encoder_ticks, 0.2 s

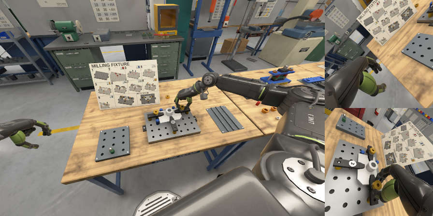R joints 77 73 -86 97 104 -49 -33, 481 -325 96, 0 0 -100, 65 76 0, 24, tips 15 27 124, 24 66 126, 6 67 125, -10 43 56, -22 42 51. L joints 98 75 -100 106 88 -51 7, 490 332 161, -1 0 -100, -90 43 1, 39, tips 15 -20 124, 24 -74 125, 6 -74 125, -10 -40 66, -21 -39 59. Torso joints 462. Base. Head -23 46. Camera 97 -31 572, 64 -27 -72, -39 -92 0
2924,2874,1066,3152,3235,1489,1672,24,15,27,124,24,66,126,6,67,125,-10,43,56,-22,42,51,3168,2906,906,3254,3047,1470,2123,39,15,-20,124,24,-74,125,6,-74,125,-10,-40,66,-21,-39,59,462,0,0,2048,1787,2572

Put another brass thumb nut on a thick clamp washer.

2933,2907,1041,3248,3015,1550,2025,10,17,39,121,22,58,124,6,61,123,-10,42,56,-21,41,52,3168,2907,906,3255,3046,1470,2124,39,15,-20,124,24,-74,125,6,-75,125,-10,-40,66,-21,-39,59,462,0,0,2048,1787,2572
